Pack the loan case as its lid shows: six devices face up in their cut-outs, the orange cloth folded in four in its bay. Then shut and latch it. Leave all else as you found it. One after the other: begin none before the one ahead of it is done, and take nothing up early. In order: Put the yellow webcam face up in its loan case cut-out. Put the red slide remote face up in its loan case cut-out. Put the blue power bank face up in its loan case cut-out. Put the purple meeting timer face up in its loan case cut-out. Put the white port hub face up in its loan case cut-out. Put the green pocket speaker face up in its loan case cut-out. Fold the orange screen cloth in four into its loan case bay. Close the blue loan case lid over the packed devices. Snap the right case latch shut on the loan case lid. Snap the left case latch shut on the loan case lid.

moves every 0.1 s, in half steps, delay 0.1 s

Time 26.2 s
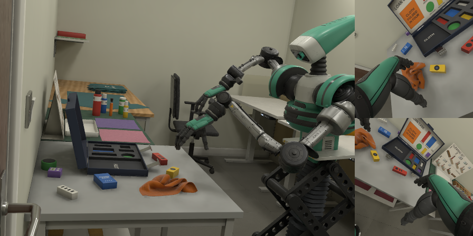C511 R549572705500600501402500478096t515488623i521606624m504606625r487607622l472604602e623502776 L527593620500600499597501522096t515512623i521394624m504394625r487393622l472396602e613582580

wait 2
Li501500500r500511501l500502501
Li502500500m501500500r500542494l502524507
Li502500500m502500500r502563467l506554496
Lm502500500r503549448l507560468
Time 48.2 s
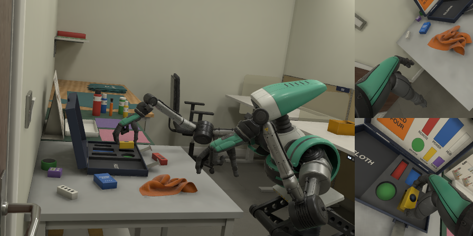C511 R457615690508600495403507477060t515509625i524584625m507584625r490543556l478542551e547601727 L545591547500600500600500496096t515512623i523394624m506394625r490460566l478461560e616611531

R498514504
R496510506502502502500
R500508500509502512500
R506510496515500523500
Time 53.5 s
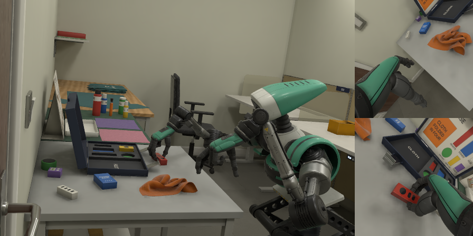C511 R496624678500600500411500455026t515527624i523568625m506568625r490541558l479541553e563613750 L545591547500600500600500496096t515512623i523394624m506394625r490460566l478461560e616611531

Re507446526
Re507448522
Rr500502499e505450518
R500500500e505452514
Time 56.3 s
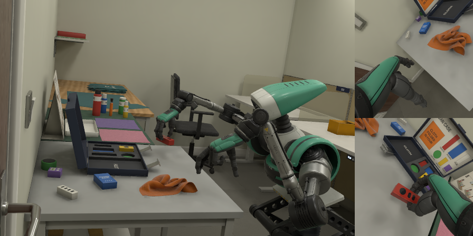C511 R500607708500600499421499438026t515527624i523568625m507568625r490543555l478542551e584582770 L545591547500600500600500496096t515512623i523394624m506394625r490460566l478461560e616611531

R517486629502472498500
R517486629502472498500
R518486627500472500500
R517486629500472500500
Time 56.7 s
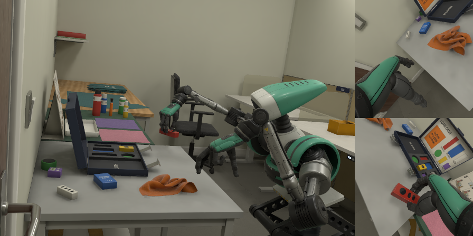C511 R504604734500600500435500424026t515527624i523568625m507568625r490543555l478542551e592587774 L545591547500600500600500496096t515512623i523394624m506394625r490460566l478461560e616611531

R515488629502472498500
R515488629502472498500
R516486627502472498500
R516486625502474498500e457468478
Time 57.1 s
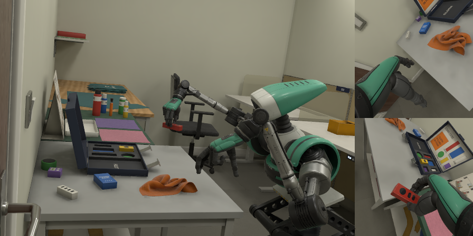C511 R508602761500600499452499412026t515527624i523568625m507568625r490543555l478542551e592586774 L545591547500600500600500496096t515512623i523394624m506394625r490460566l478461560e616611531

R513488607502476500500e447460471
R509494563e465470480
R503498520504496498500
hold
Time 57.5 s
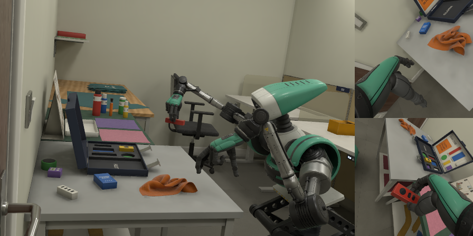C511 R511600782499600498466498406026t515527624i523568625m507568625r490543555l478542551e584580770 L545591547500600500600500496096t515512623i523394624m506394625r490460566l478461560e616611531

hold
hold
hold
B502500505
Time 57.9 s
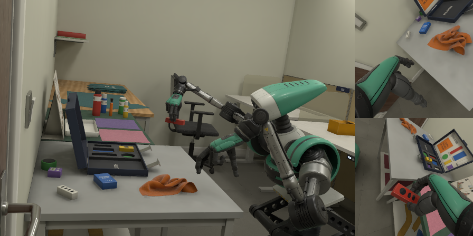C511 R511600782500600500466500406026t515527624i523568625m507568625r490543555l478542551e583579770 L545591547500600500600500496096t515512623i523394624m506394625r490460566l478461560e615611531

B507500515
B514499530
B520499544
B525499556
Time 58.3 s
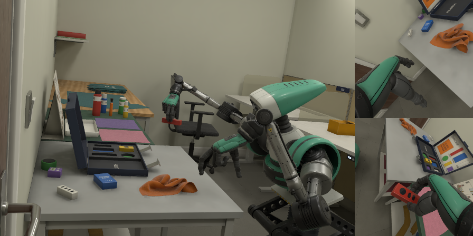C511 R504599775500600500470500405026t515527624i523568625m507568625r490543555l478542551e576579766 L547591542500600500600500500096t515512623i523394624m506394625r490460566l478461560e618611529

B529500565
Rt504529489i499485496m499485494 B532500572
B534500576
B535500577
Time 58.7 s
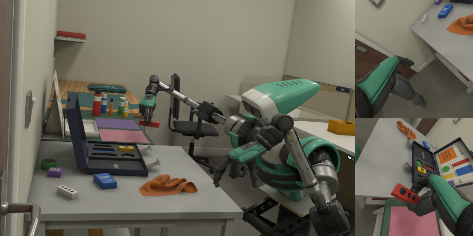C511 R473600743500600500487500401026t515527624i524568625m507568625r490543555l478542551e547579747 L558591521500600500598500518096t515512623i523394624m506394625r490460566l478461560e631611521

B534500576
R502498501 B532499571
B528499563
B523499552
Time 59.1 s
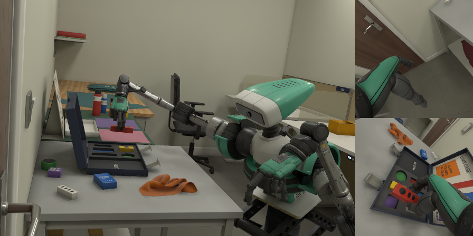C511 R446600696500600500509500400026t515527624i524568625m507568625r490543555l478542551e516579717 L576591499500600500592500539096t515512623i523394624m506394625r490460566l478461560e647611515

B518500540
B512500527
B505500513
hold
